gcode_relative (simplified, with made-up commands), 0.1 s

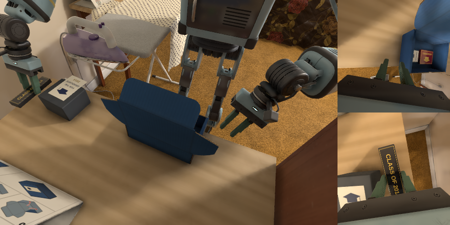R 530 -575 67, 27 1 -96, -3 -100 -2, 39. L 466 133 93, 31 -38 -87, -19 -92 34, 30. Base. Camera 838 43 565, -60 -17 -78, -33 94 4

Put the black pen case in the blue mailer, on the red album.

T1 G91 G1 X-5.1 Y17.1 Z15.2 A-0.7 B-1.1 C4.8 S33.4
